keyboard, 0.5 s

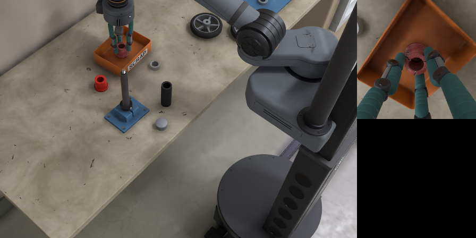R -146 1228 1159, 0 100 0, -69 0 -73, 36. Base. Camera 2064, 3 82 57, 100 -4 0

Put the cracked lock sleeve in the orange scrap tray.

> d1 f14 x12
